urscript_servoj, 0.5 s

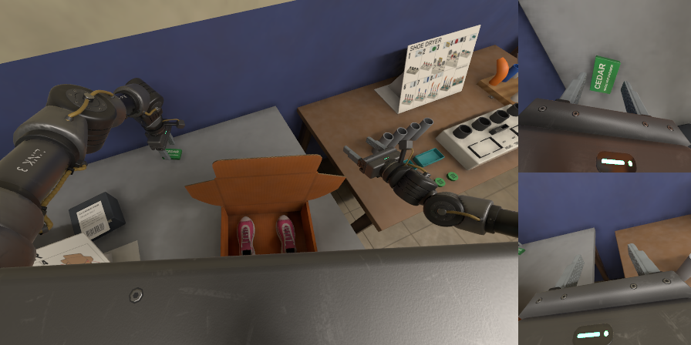R joints 22 65 -73 108 29 -13 56, 526 -347 177, 89 34 -31, 36 -93 0, 80. L joints 73 13 -131 32 -49 25 30, 637 328 41, -1 0 -100, -100 9 1, 64. Torso joints 865. Base. Camera 117 -3 763, 48 -2 -87, -5 -100 0
servoj([0.3774, 1.1364, -1.2761, 1.8880, 0.5101, -0.2244, 0.9752]) # right
rq_move(69) # right
servoj([1.2827, 0.2285, -2.2871, 0.5604, -0.8593, 0.4444, 0.5188]) # left
rq_move(107) # left
set_torso([0.865])
set_base([0.000, 0.000, 0.0000])

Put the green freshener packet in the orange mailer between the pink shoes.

servoj([0.3791, 1.1353, -1.2759, 1.8866, 0.5079, -0.2245, 0.9761]) # right
servoj([1.1775, 0.1332, -2.3972, 0.3153, -0.7905, 0.5953, 0.5138]) # left
rq_move(168) # left
set_base([0.000, 0.000, 0.0004])
